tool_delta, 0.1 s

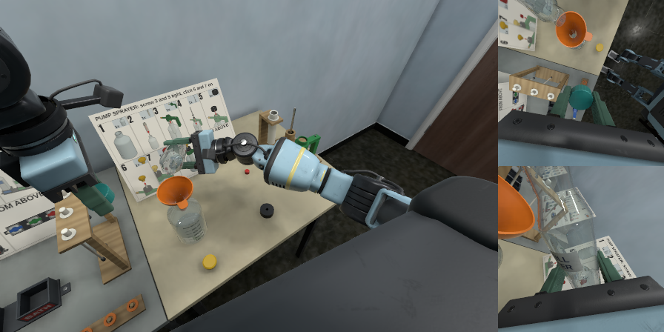R -213 417 426, -99 14 5, -10 -89 44, 55. L -231 277 190, 1 100 2, 61 1 -79, 37. Base. Head -24 47. Camera 1385, 0 74 68, 100 0 0

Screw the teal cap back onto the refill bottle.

R520506493512500535491 L500500500500500500463 E500500
